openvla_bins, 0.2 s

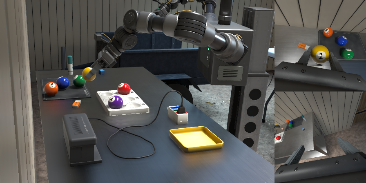R 65 -411 2041, -73 67 -16, -33 -14 93, 110. L -195 -73 1374, -72 68 14, -11 -31 94, 56. Base. Camera 470, 3 -95 -31

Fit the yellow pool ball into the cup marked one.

128 128 128 128 128 128 255 156 131 110 128 123 122 106 128 128 128
